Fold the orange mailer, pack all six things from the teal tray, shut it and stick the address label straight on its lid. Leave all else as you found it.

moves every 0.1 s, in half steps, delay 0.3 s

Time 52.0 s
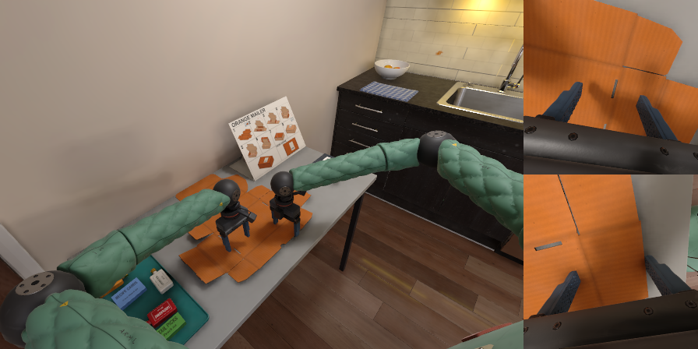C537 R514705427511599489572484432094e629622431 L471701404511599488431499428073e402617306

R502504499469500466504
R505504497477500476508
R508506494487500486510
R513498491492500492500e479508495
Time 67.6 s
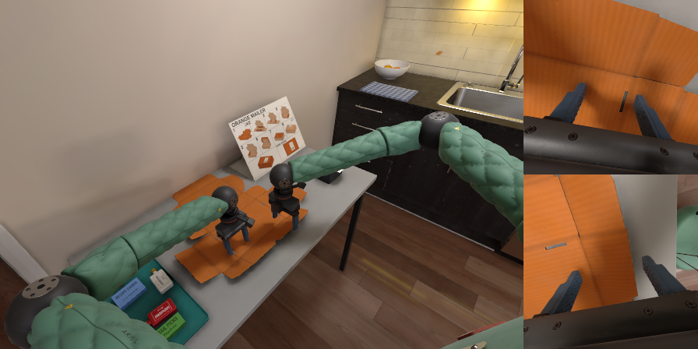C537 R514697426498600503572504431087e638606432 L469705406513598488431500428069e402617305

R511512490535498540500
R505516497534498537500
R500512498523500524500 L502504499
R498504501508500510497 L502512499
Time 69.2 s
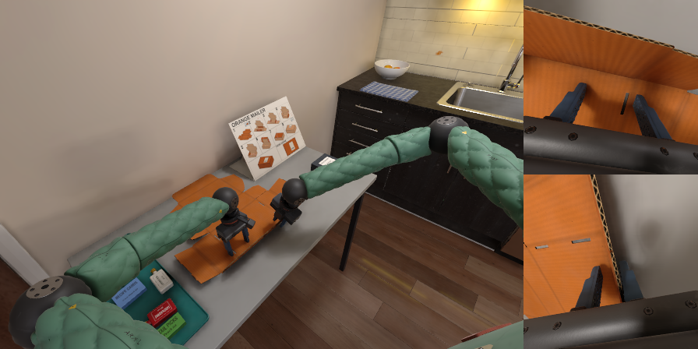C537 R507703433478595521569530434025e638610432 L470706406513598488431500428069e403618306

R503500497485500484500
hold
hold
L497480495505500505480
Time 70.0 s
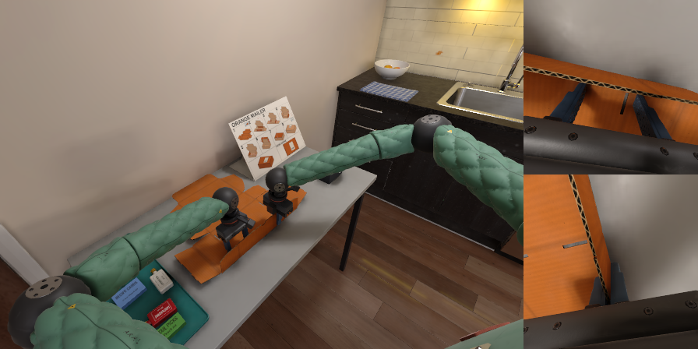C537 R506704433500600500572500431002e626608432 L469704405511599490431500427053e401615304

L468440432521498497493
L492462424515500498500e475490411
L523486425509500498500e486496441
L532528446
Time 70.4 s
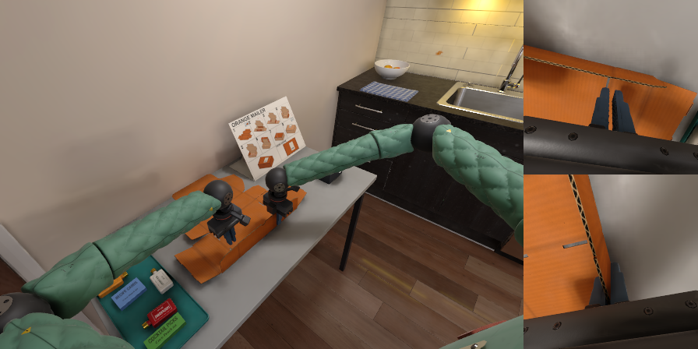C537 R506704433499600500572501431002e627608432 L462686396508600504432509427000e393608283

L519564474500500500500
L486564507
L454542536
L453516564
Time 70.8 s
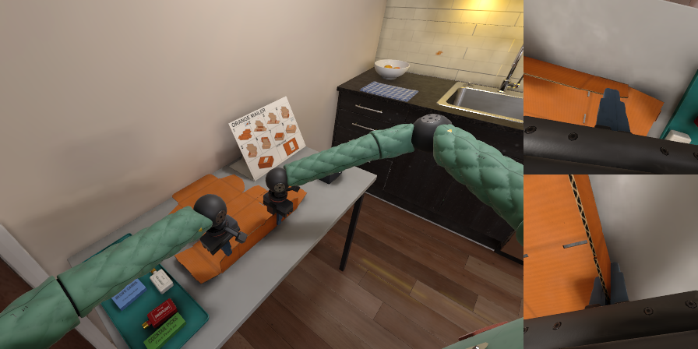C537 R506704433499600500572501431002e627608432 L465687382510599510432514428000e391610274

L471502581e516506568
L502498591e524500593
L531496588e529506598
L563496569e532512595
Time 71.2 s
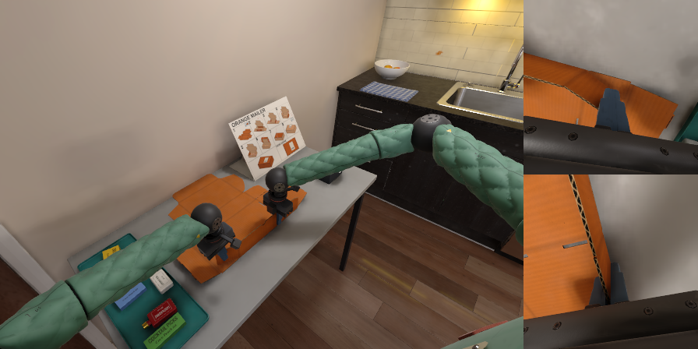C537 R506704433500600500572500431002e627608432 L458696390510599510432514428000e392613277

L571494547501500502510
L513486532497500505509
L442476525494500507518
L405474507
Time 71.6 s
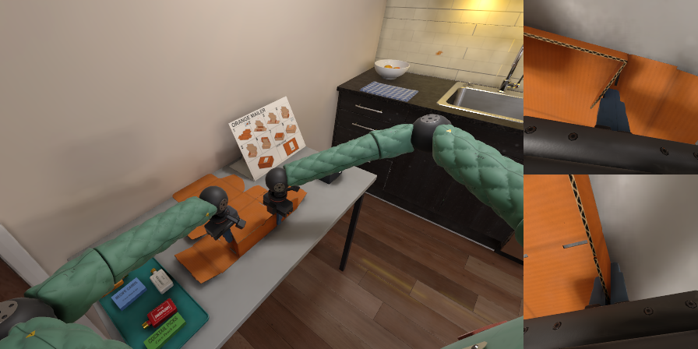C537 R506704433500600500572500431002e627608432 L466696409510599509432514428000e399613299

L401478485503500497519
L402480473508500494500
L406482470509500490510e481504437
L410486490509502480500e487506453
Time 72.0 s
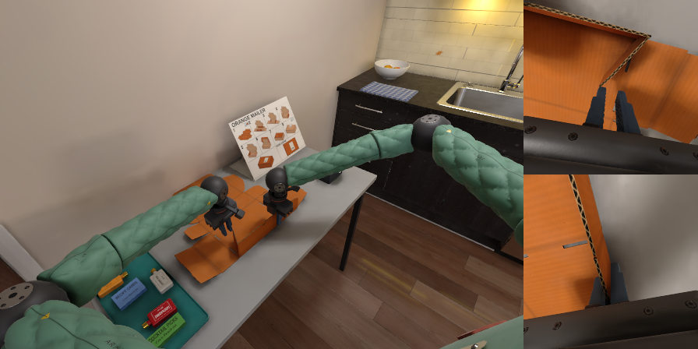C537 R506704433499600500572501431002e627608432 L457692413507600507431509428018e398611298

L414492514507504471509e497522481
L422504530507506463500
L439520538510508459500
L467552531514508460500
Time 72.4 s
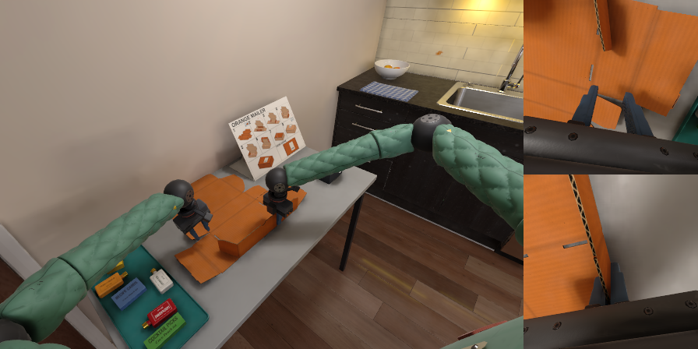C537 R506704433499600501572501431002e627608432 L433689410520597513433523430045e393612281

L497574520516508463500
L508554508510504478500
hold
hold
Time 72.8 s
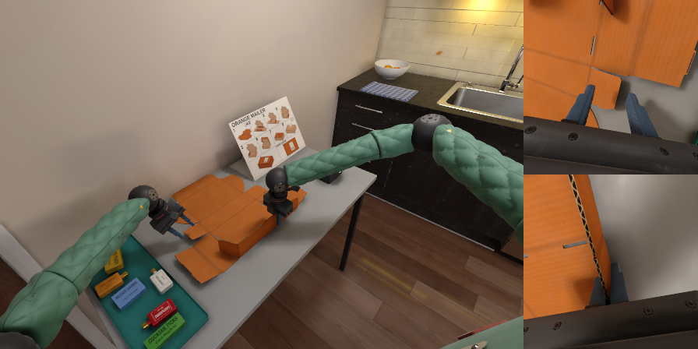C537 R506704433500600500572501431002e627608432 L422697417548586517439547436046e395625283

hold
hold
hold
L517496515497504495500
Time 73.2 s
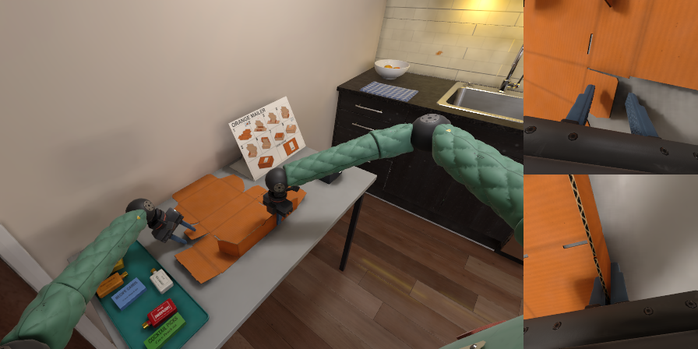C537 R506704433499600501572501431002e627608432 L422702418554582519442553438046e395627283

L532496531492508492497
L538492536483510494500
L533486533476510496500e536498596
L532484527474510498497e539496600
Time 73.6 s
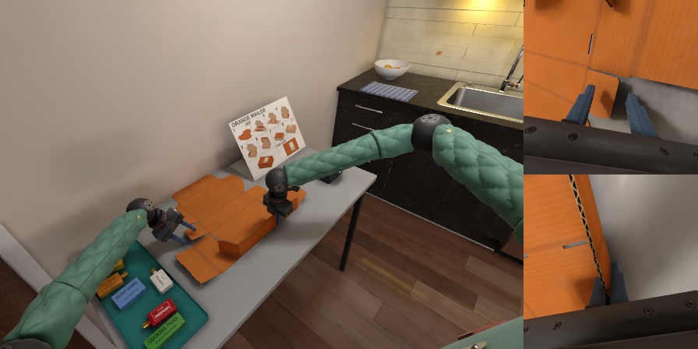C537 R506704433500600501572501431002e627608432 L423702419555581518442553438046e396628285

L524484520471510501492e543496601
L517484515468510502500e546494596
L514484512468508502494
L513486507468506504500
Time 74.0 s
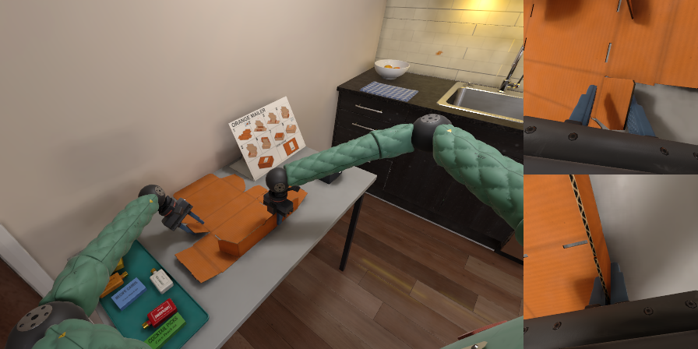C537 R507704433500600500572500431002e627608432 L431700426559581498438543434035e404626305

L511486507467506506493
L509486506467504506500
L508488502467504506491
L504490499467504506500
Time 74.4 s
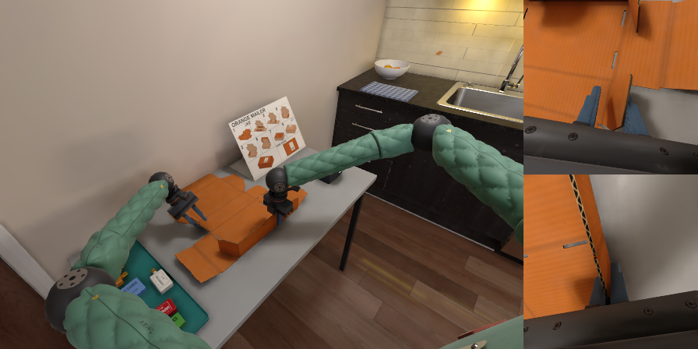C537 R507704433500600500572500431002e627608432 L433697429556579475434525429022e412623320

L504490499469502507486
L502492499481502503500
L503494497495500505500
L509492490511500515500
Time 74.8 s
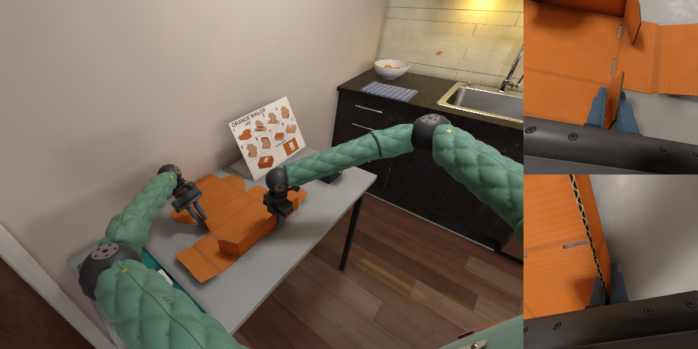C537 R507704433500600500572500431002e627608432 L434696430553574458431508428013e418623329

L515490483524500527500
L517488482531500533500
L519490482532500535500e466464456
L520492484532502535500e471464460
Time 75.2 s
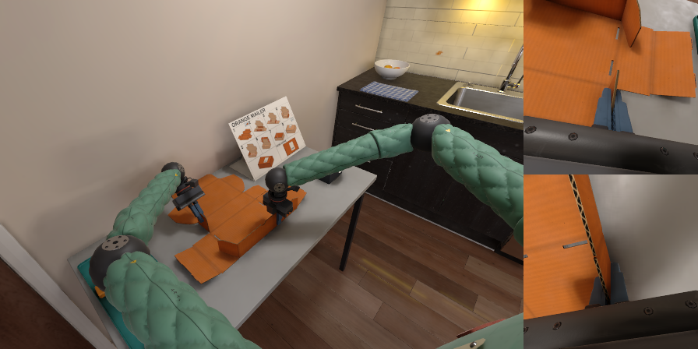C537 R506704433500600500573500431002e627607432 L435695429546578456431500427002e415619326

L520494484532502535500
L520498484531502534500
L521500483531502533500
L519502482531502533500
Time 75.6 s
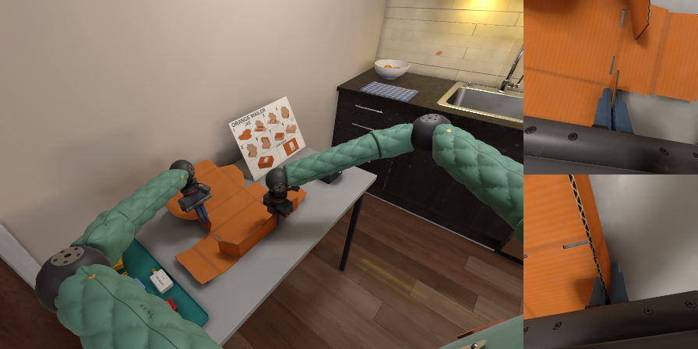C537 R506704433500600500573500431002e627608432 L438694426526593475431500427002e408611317

L519506482531500534500
L518508484531500534500
L518510484529502532500
L518514484529502532500
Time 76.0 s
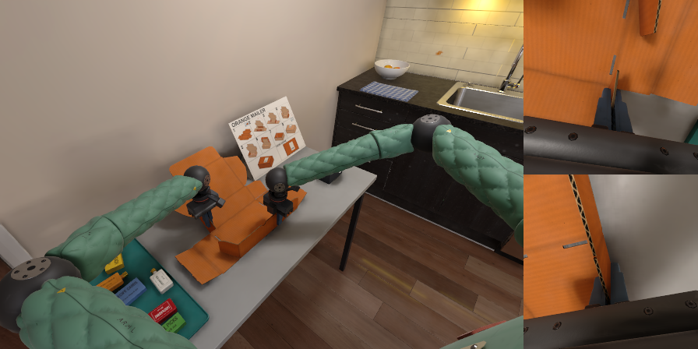C537 R506704433500600500573500432002e627608432 L442694422497600502431500427002e401604305

L518516484529502534500
L516518485524500529500
L514518487523500524500e507518514
L513516489518502519500
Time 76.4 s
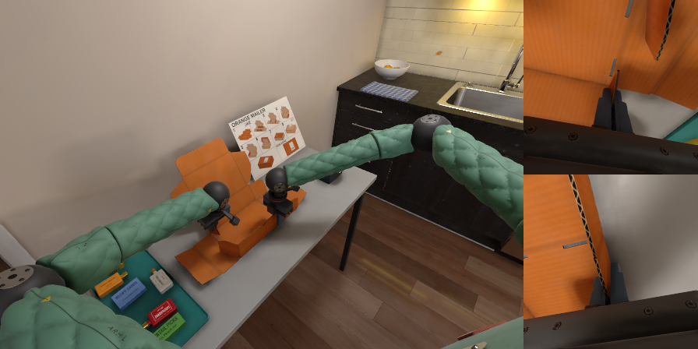C537 R506704433500600500573500431002e627608432 L445695420474594524431500427002e400603301

L511516490515502516500
L510518492513500516500
L508520494510500511500
hold
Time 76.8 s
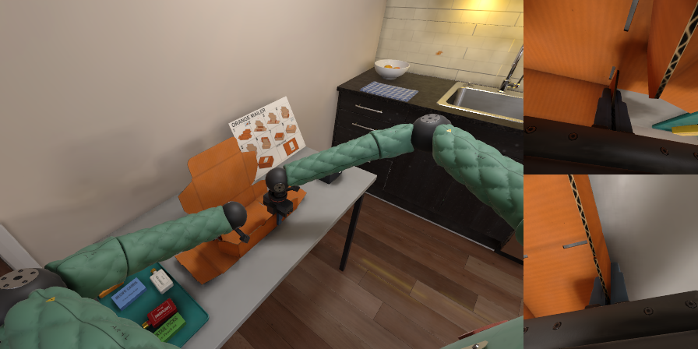C537 R506704433500600500573500431002e627608432 L447698418457580542431500428002e400605302

L505512497
L502510499497500497500
hold
hold
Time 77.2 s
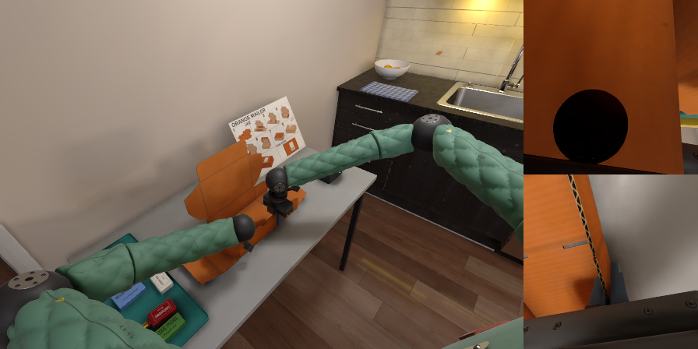C537 R506704433500600500573501431002e627608432 L448700417449571549431500428002e401609303

R500500500498502500521
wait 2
R502500500500500500500
R502496499 L502510499
hold
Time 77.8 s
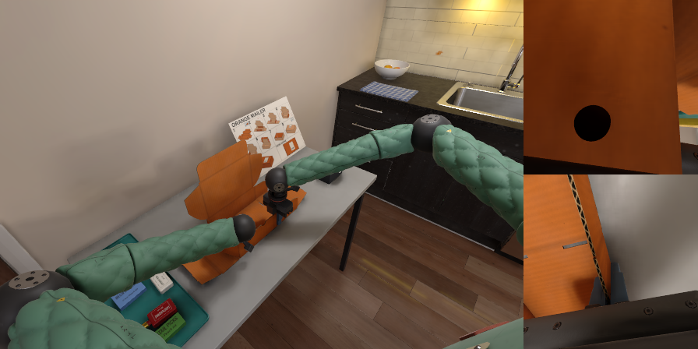C537 R506705433500600500572500431015e626608432 L448700417449570549431500427002e401609303

R502488499
R504452499
R504414499500500500497
R509398504e512456501 Le504512507
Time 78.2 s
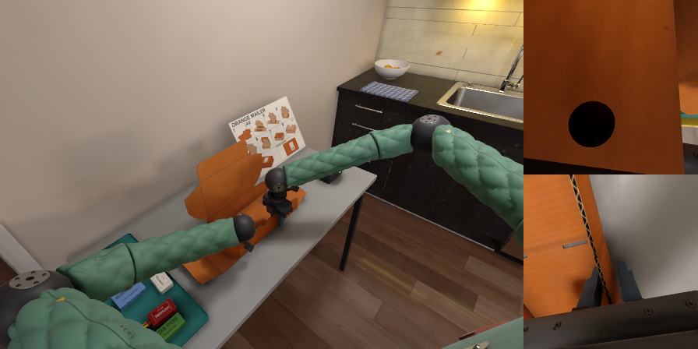C537 R506705433500600500573500431023e626608432 L448700417448570549431500427002e401609303

R522408510e518458500
R550442529500506500490e545480501
R580484543500510500479e568502501
R596502555500510500500e577508499
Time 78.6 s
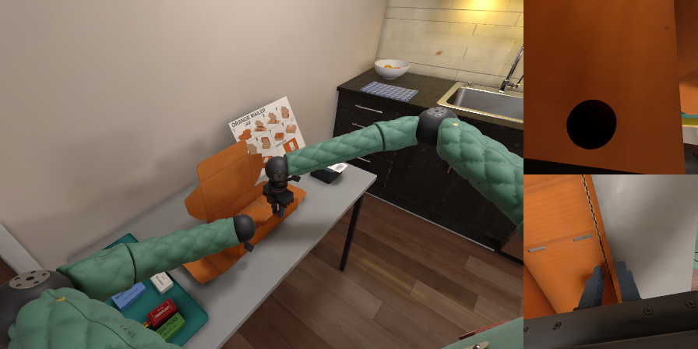C537 R508687434500600500573500431020e631598432 L448700417448570549431500427002e401609303

R588504551500510500500e567506496
R554500530
hold
R500496498
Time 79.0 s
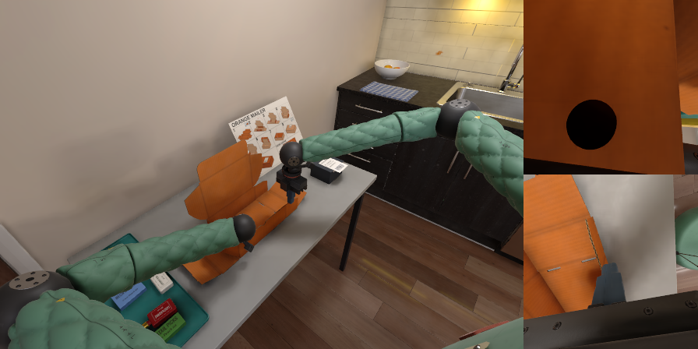C537 R524684443500600500568500427000e649597431 L448700417448570549431500427002e400609303

hold
R500506500
R497542503500494500500 L502510499
R489576510500490500500
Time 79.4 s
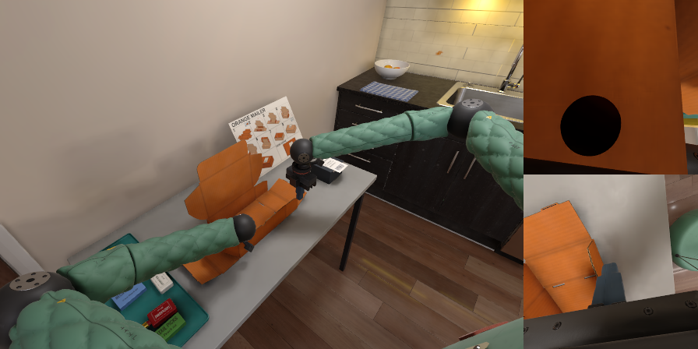C537 R529684446500600500567500425000e651596431 L448700417448570549431500427002e400610303

R465560532498492500500e443540504
R437522552e417524504
R413498534e399518501 Le505500512
R404498497502500500500e398518497
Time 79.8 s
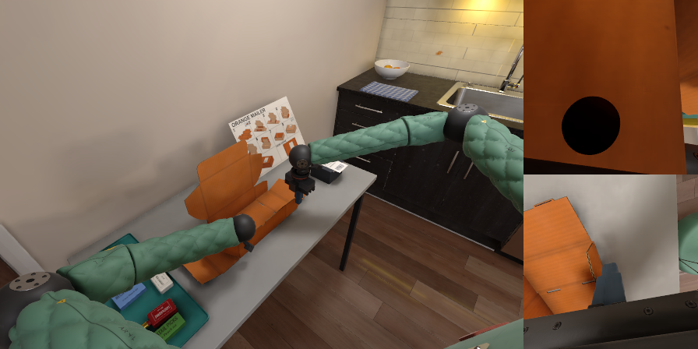C537 R526695448500600500570499429000e644603432 L448700417448570549431500427002e400610303

R412496457e406512495
R434498426e429514495
R474496407e472506497
R504490410
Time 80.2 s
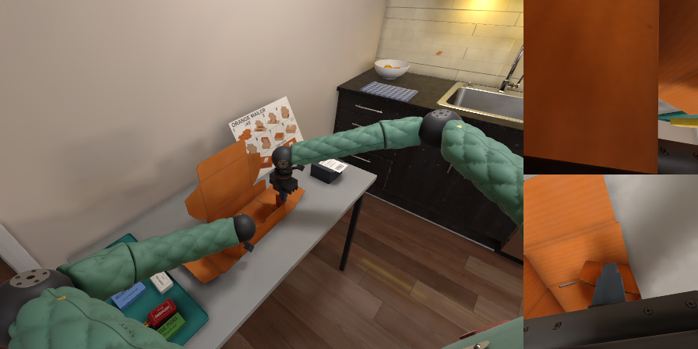C537 R508696452501600499571499429000e626604432 L448700417449571549431500427002e401608303

R502460474500500502500
R486434548497500505500
R494444591488502522500e526512502
R516474607480504538500e565546504
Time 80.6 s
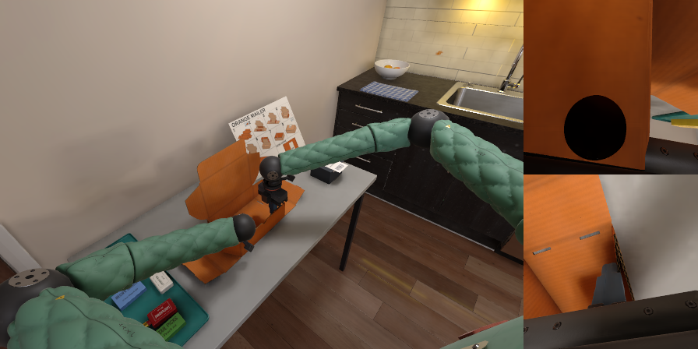C537 R503694435500600500571500429000e624603432 L449700417450571549430501428002e401608303

R534492612476506546500e584574501
R536496612475506549500e573582496
R519502614476506548500
R493498612482504539500
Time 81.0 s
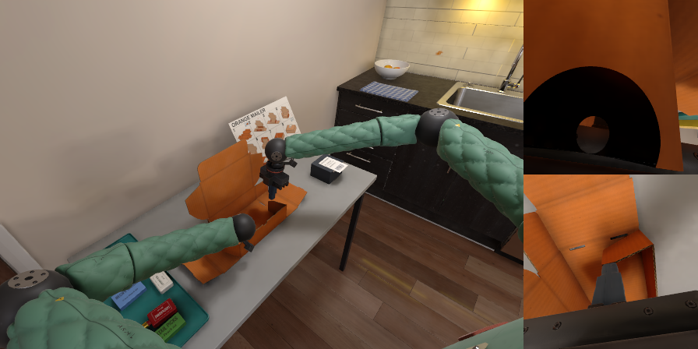C537 R502685452485599493569505428000e632605432 L449700417450571549430501428002e401608303

R453502597490504522500e419554494
R420508579498502510500e368530494
R416538547e363538486
R445568515502502500500e403548482
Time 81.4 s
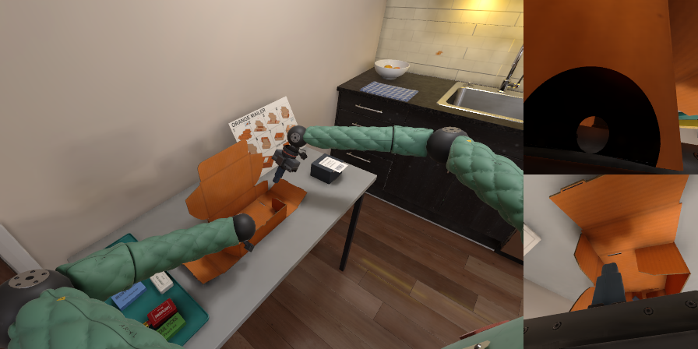C537 R504685479453585477563515424000e638622431 L449700417450571549430500428002e400608302

R494554476506510508500e501540494
R536524445511522513500e597520502
R552502431518532517500e630502502
R534498422522536518500e601484501
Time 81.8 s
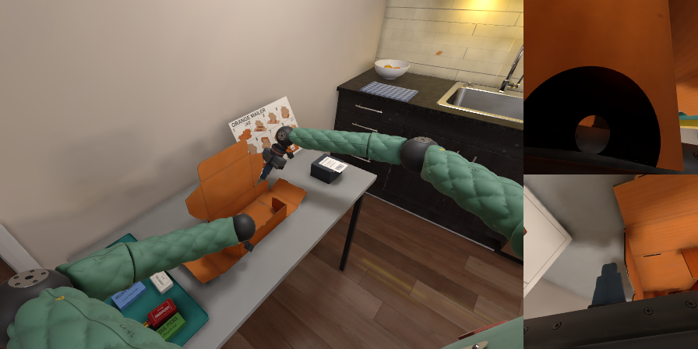C537 R490695488450584478561516423000e625628429 L449700417450571549430501428002e401608303

R510500426519538507500e549470502
R491502436510540492500e495486503
R481500446506540485500e471518499
R477500451506548483500e456556493
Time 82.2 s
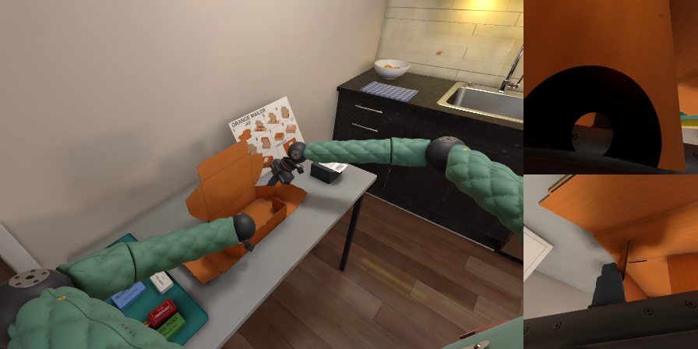C537 R497696475439579499542532415000e646625430 L449700417450571549430500428002e400608303

R477498459506558485500e438564491
R474498465496564493500e432552491
R469498474481566503500e432540491
R466498479470568513500e439542489
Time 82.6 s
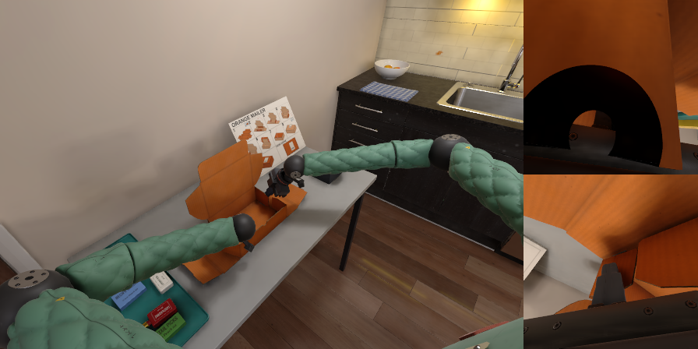C537 R494696464450583523516535408000e645627429 L449700417450571549430500428002e400608303

R465498485467568516500e441544487
R455498497469564517500e434540485
R442498510470560513500e416532483
R469472500475542502500e434506492
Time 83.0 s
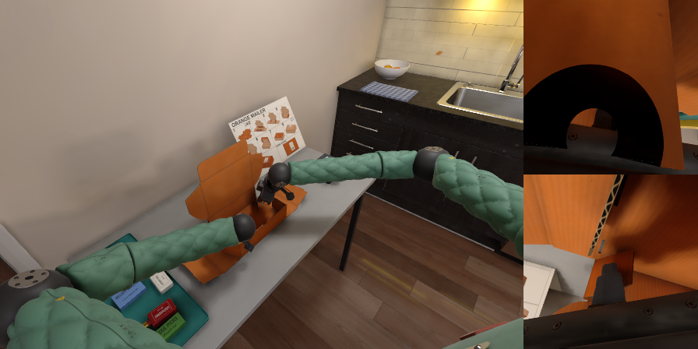C537 R486696458464587534463520409000e630638427 L449700417450571549431501428002e401608303

R524436479478518488500e486476505
R570426491478502488500e532470512
R591452523475496492500e553482509
R596482551474496498500e559498504
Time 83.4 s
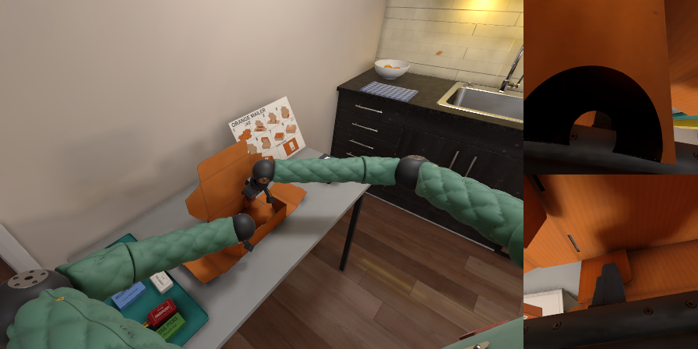C537 R478695459470591529433501426000e620640426 L449700417450572549430500428002e401608303

R593498565473496501500e556508500
R594504571472496503500e550512498
R590502570474496504500e540510498
R590502570474498504500
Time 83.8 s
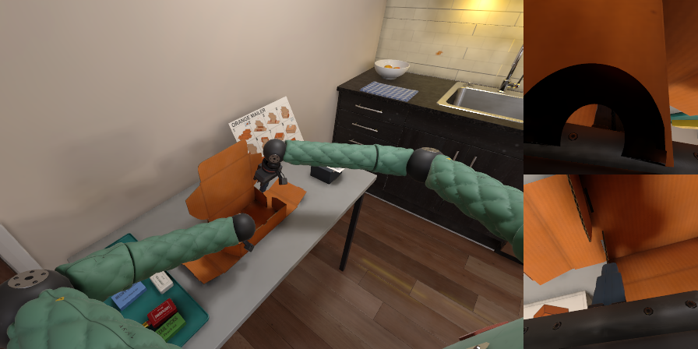C537 R497685464475596509433490427000e636636428 L449700417450572549430500428002e401608303

R591502572474498504500
R583520564477496502500
R573542555479498503500
R545572534485498502500e482532491
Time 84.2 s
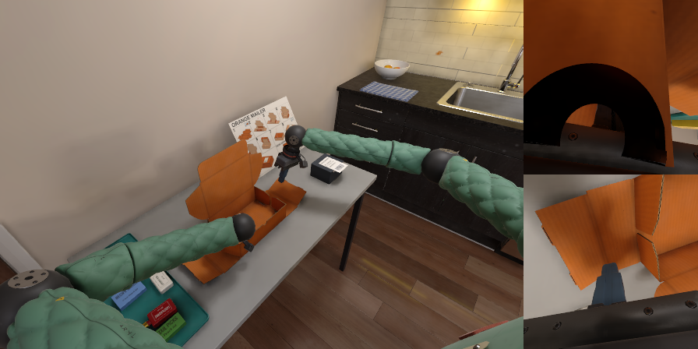C537 R517686479472595489435473429000e646637427 L449700417450572549431500428002e400608303

R518598511e472542489
R500580498e469536490
R497538495
hold
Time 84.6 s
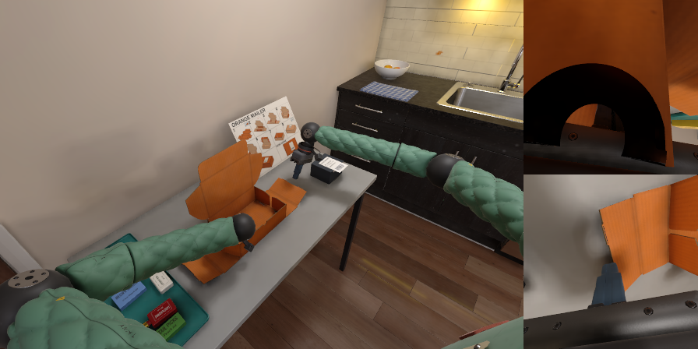C537 R530698489470592476437462432000e647644425 L449700417450572549431500428002e400608303

hold
hold
hold
R500498498
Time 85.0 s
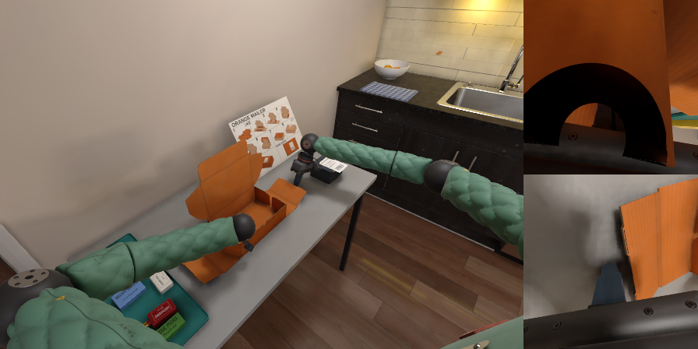C537 R529706489470592476437462432000e646646424 L449700417450572549431500428002e400608303

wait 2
R497496497498500501500
R484494490489500510500
R472488479479498519500
R470472470479498519500
R468452465483500516500
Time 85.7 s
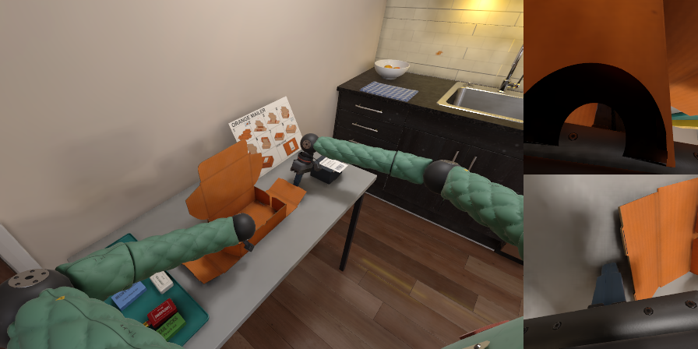C537 R529706489470592476437462432000e646646424 L449700417450572549431500428002e401608303

R467448461491500510500
R466452456
R467450461502502500500e484486506
R468448463507502498510
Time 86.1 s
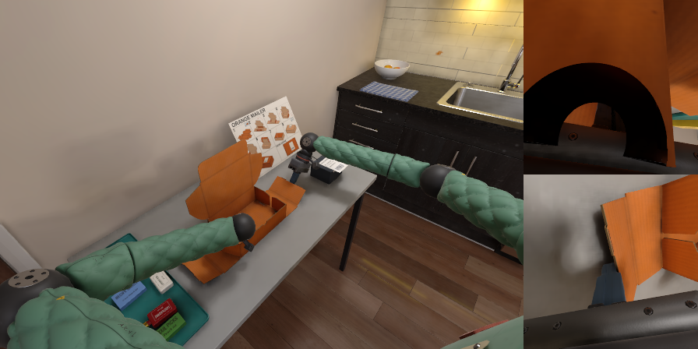C537 R522699483458583463444444439000e644650423 L449700417450572549431500428002e400608303

R469448466514504495500
R470454464520504493534
R470458464528504486500
R471464466534502480532
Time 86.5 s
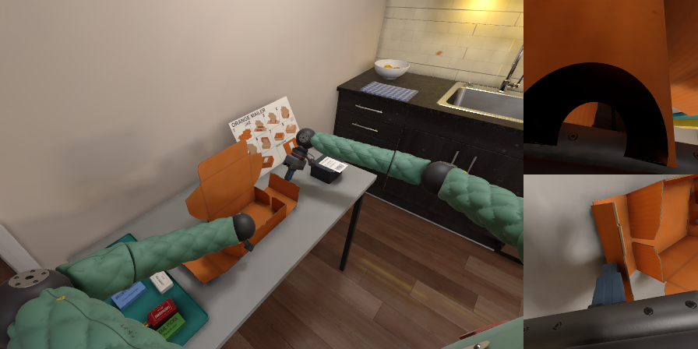C537 R515689475458584466443447438000e644645425 L449700417450572549431500428002e400608303

R468468463533502475500
R467474459532500473515
R464484456529500476500e437458511
R464494456524500479506
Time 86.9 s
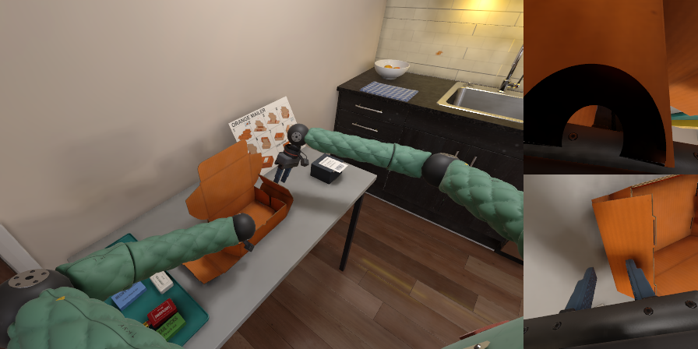C537 R509681469467593484437465431055e643639427 L449700417450572549431500428002e400608303

R467512459518500484500
R473532467514500493500
R483552479510500500500
R491562494508500508487
